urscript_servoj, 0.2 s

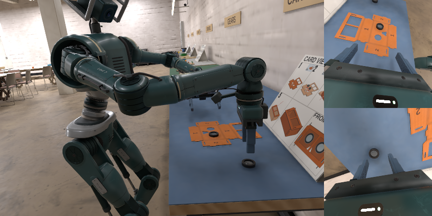R joints 71 38 -63 65 -110 96 -157, 580 -310 64, 1 1 -100, 2 100 1, 56. L joints 73 48 -93 101 -63 33 -53, 468 45 65, 11 -81 -57, -99 -14 0, 110. Torso joints 395. Base. Camera 460 -893 357, -19 94 -29, 98 17 -9
servoj([1.2317, 0.6632, -1.0916, 1.1282, -1.9197, 1.6757, -2.7438]) # right
rq_move(124) # right
servoj([1.2740, 0.8292, -1.6161, 1.7696, -1.0910, 0.5721, -0.9274]) # left
rq_move(0) # left
set_torso([0.395])
set_base([0.000, 0.000, 0.0000])

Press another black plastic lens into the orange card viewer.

servoj([1.2393, 0.6623, -1.0945, 1.0985, -1.9239, 1.6678, -2.7692]) # right
servoj([1.2736, 0.8300, -1.6154, 1.7700, -1.0901, 0.5725, -0.9287]) # left
set_base([0.000, 0.000, 0.0002])
